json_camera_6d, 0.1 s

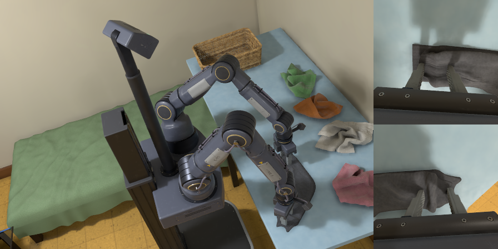R 388 356 1535, 22 69 69, -54 67 -51, 44. L 433 146 1735, 22 70 68, 34 60 -72, 44. Base. Camera 2201, -22 -70 -68
{"right": {"position": [0.388, 0.356, 1.535], "rotation": [0.812, 0.263, -0.521, -0.542, 0.671, -0.506], "gripper": 0.044}, "left": {"position": [0.433, 0.146, 1.735], "rotation": [0.915, -0.391, 0.103, 0.339, 0.604, -0.722], "gripper": 0.044}, "base": [0.000, 0.000, 0.000]}

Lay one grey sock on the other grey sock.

{"right": {"position": [0.388, 0.356, 1.535], "rotation": [0.812, 0.263, -0.521, -0.542, 0.671, -0.506], "gripper": 0.044}, "left": {"position": [0.431, 0.140, 1.732], "rotation": [0.915, -0.391, 0.103, 0.339, 0.604, -0.721], "gripper": 0.044}, "base": [0.000, 0.000, 0.000]}
